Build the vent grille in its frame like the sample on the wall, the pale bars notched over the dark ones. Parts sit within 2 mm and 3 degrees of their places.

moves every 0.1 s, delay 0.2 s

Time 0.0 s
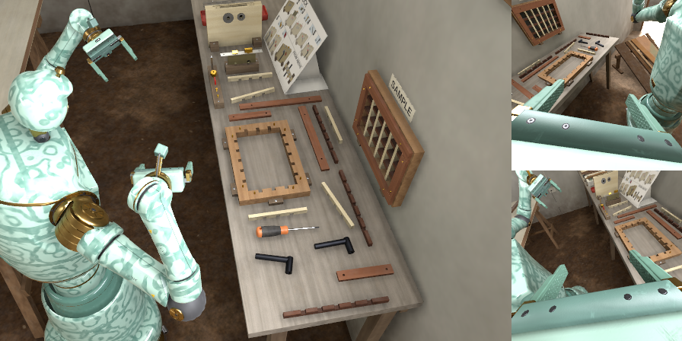C550 R442712433496551586600498506110e458750360 L387728551564543436423530444110e304755567

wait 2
B502501498
B505501496
R500500500 L500500500 B508502494
B511502493
B513503491
B515503489
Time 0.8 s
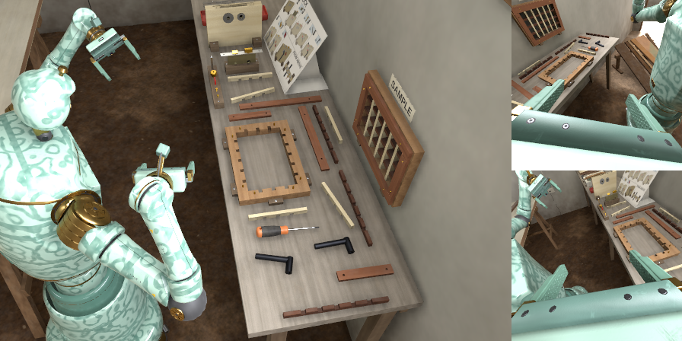C550 R444712434497551586600498504110e459750360 L390728552563543435422530445110e307755569

B517504487
B519504486
B521505485
B523505484
B525506482
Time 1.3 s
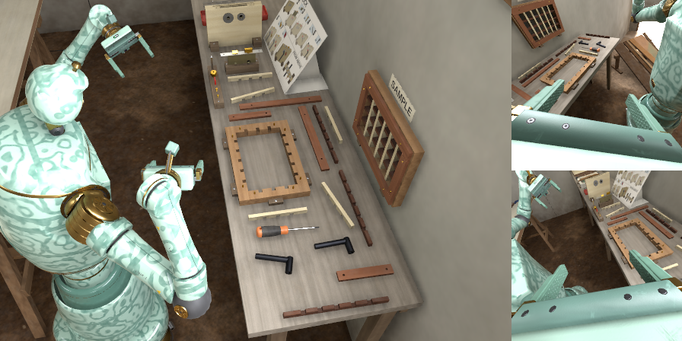C550 R450712436501551586600498500110e461750361 L401728556560543432420530448110e318755576

B527506481
B528506479
B529506479
B530506478
B531507478
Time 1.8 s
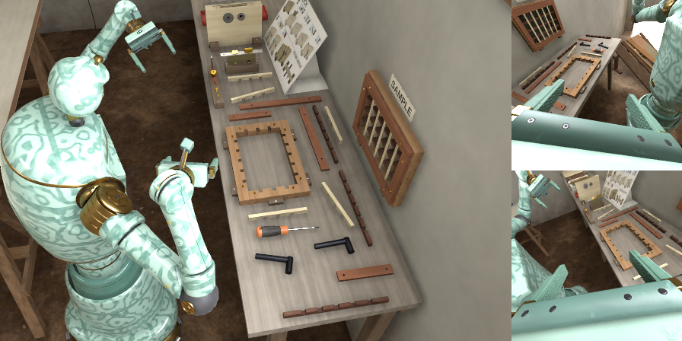C550 R460712438507551586600498493110e466750363 L419728562555543428417530454110e337755587

B531507477
B531507477
B532507477
B532507477
B532507477
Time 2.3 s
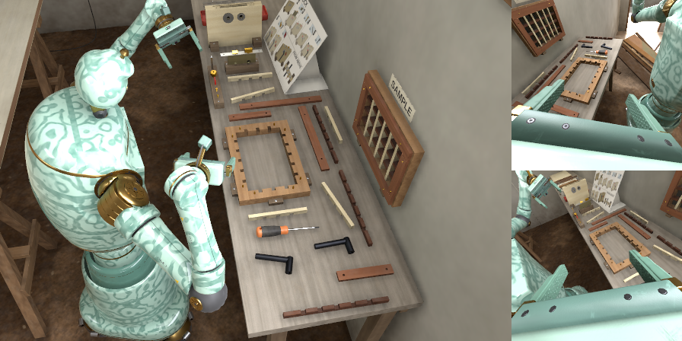C550 R471712440514551585599498485110e471750365 L441728567549543424413530461110e361755599

B531507478
B531506478
B529506479
B528506479
B527506480
